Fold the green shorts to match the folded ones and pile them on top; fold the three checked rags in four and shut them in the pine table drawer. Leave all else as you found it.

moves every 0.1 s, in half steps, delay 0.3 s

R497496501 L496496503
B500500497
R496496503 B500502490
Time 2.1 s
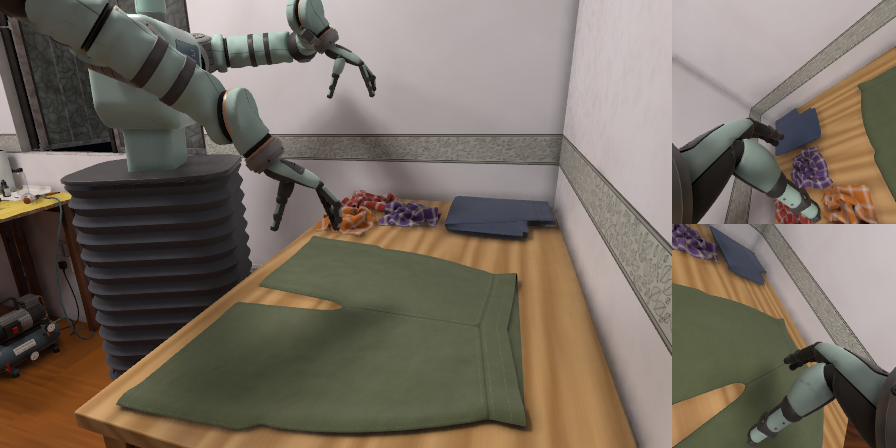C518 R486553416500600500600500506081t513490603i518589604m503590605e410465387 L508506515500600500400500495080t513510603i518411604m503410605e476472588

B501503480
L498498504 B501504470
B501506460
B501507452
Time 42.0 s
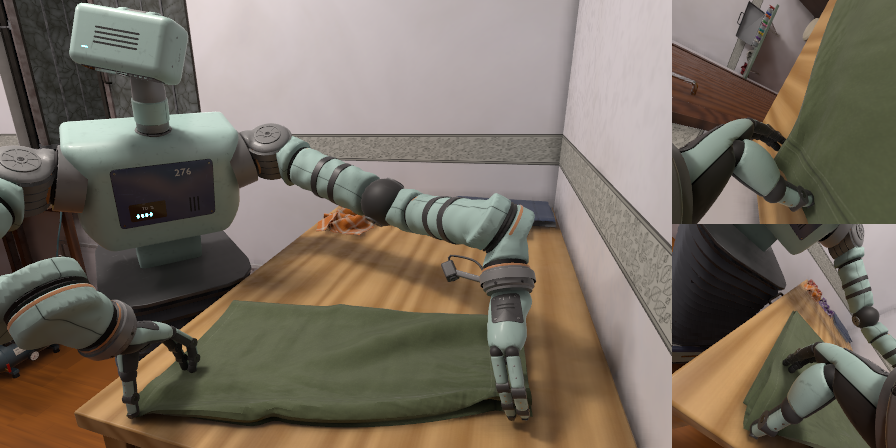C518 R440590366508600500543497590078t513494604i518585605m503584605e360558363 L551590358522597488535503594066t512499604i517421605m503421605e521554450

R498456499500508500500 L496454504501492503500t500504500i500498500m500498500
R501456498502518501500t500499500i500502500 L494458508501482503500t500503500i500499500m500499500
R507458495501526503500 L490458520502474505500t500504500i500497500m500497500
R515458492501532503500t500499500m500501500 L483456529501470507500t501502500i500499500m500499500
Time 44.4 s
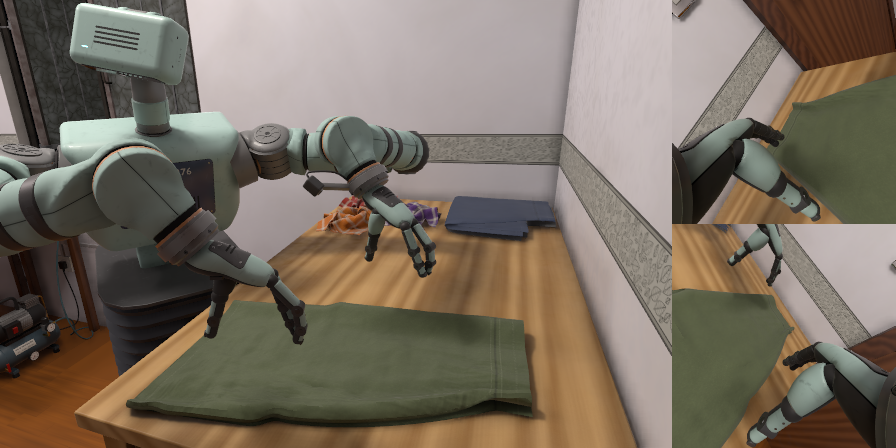C518 R477565355500600501600500493081t513489603i518586605m503590605e382535362 L519565400504600502422502562080t513509604i518412605m503411605e536534478

R529504505500520500500 L470504519498480504500
R518502505499514497500 L480502512499486502500
R509500504 L487500507501492503500
hold
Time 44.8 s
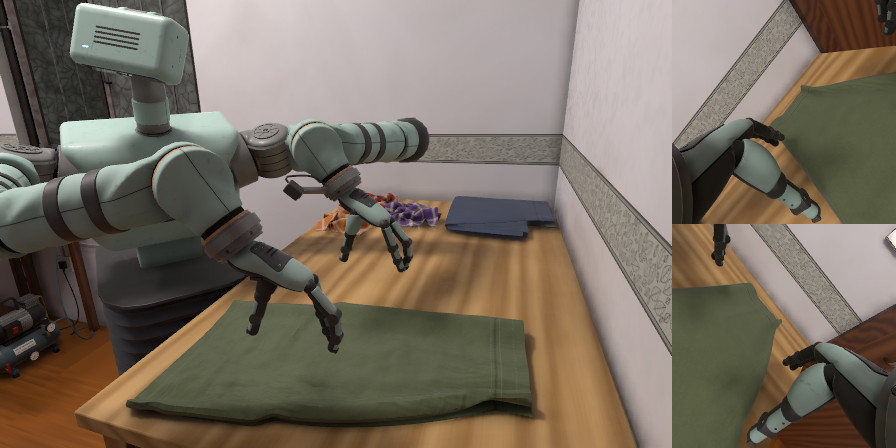C518 R487566356500600500596500471081t513489603i518586605m503590605e391534365 L511567407501600500409501541080t513510603i518412605m503411605e535528475

R497498501500500500500
hold
L497498501
R498510504 L496510498
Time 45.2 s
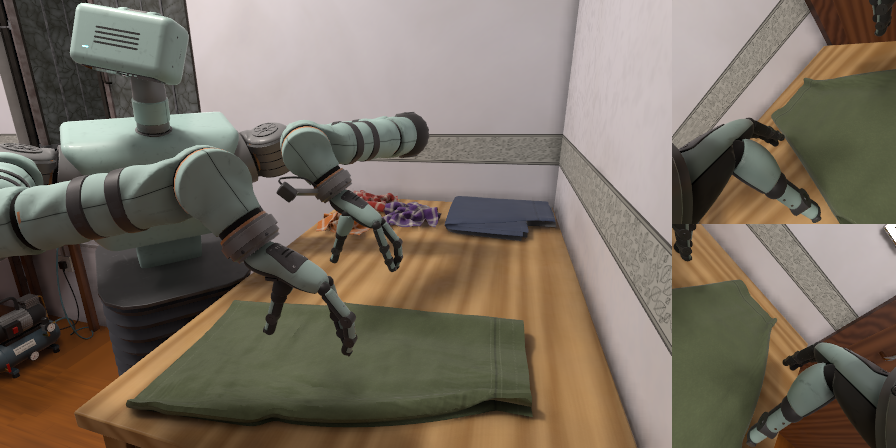C518 R490567356501600500594499465081t513489603i518586605m503590605e394533367 L509567408500600500406500535080t513511603i518412605m503411605e534525474

R500526504500498500500 L493524496
R502540505 L492540494
R504550506500498500500 L491550491
R503550508500496500500 L491550491
R501544507e506522505 L492544494
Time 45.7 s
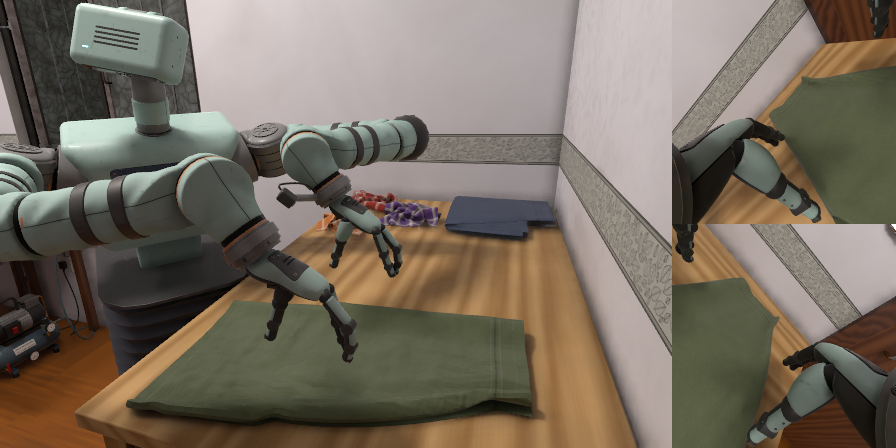C518 R490569357500600500594500465081t513489603i518586605m503590605e394535367 L509570408500600500406500535080t513511603i518412605m503411605e534527473

R500538504 L492536498
R498530504500498500500 L496530500
R496526503 L497526501
R497522501 L497522501
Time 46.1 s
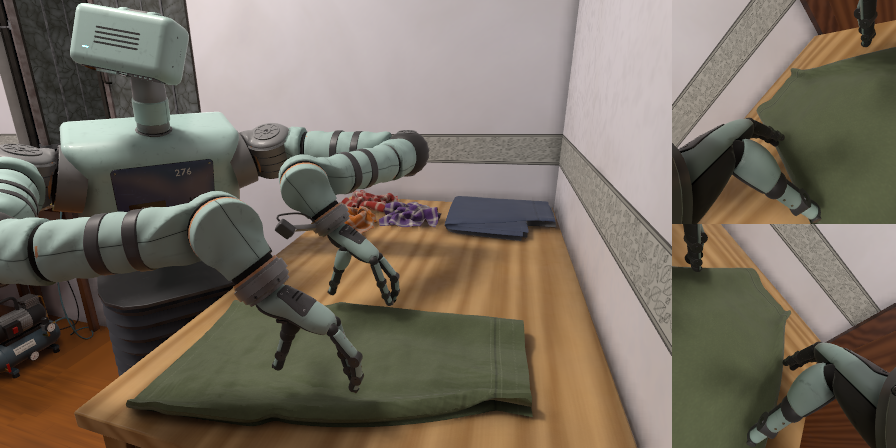C518 R491582358500600500595500468081t513489603i518586605m503590605e395541368 L507582406500600500406499535080t513511603i518412605m503411605e534535471

R497516501 L497516501
R497510501 L497512501
R497506501 L497506501
L497502501
